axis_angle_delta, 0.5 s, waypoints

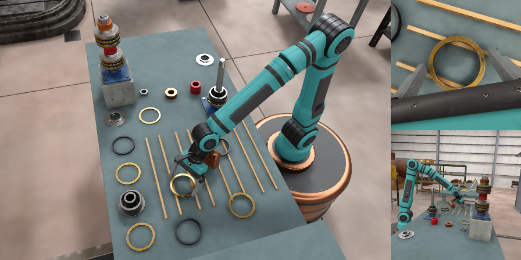R 719 181 25, 44 25 -86, 50 -87 1, 110. Camera 890 746 1111, -22 -58 -79, -95 30 4

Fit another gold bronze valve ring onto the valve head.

position: -0.2 -0.1 1.8; gripper: 8.4
